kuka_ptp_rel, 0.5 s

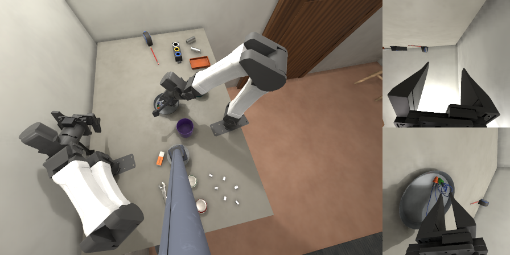R joints 51 -6 145 -2 105 98, 295 -11 41, 61 35 -71, 55 47 69, 18. L joints -24 -75 164 25 56 -30, 275 311 108, 92 -20 -34, 30 92 26, 75. Camera -108 -20 619, 34 -13 -93, -36 -93 0

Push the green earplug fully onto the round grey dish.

R: PTP_REL {A1 2.36, A2 -8.61, A3 0.26, A4 12.38, A5 2.40, A6 2.69}
